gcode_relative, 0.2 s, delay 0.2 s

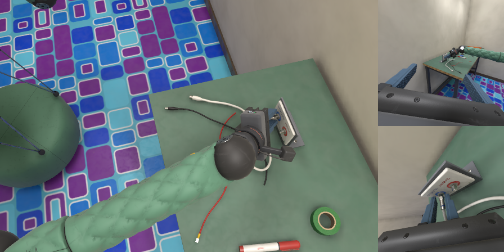R 940 -584 63, 74 45 -50, -5 -70 -71, 20. L 646 -32 252, 55 -83 -7, -82 -52 -22, 110. Base. Camera 650 -826 731, 12 39 -91, 95 -30 0

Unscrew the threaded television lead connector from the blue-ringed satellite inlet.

T1 G91 G1 X0.0 Y-0.4 Z-0.9 A4.7 B0.0 C-0.1 S7.6
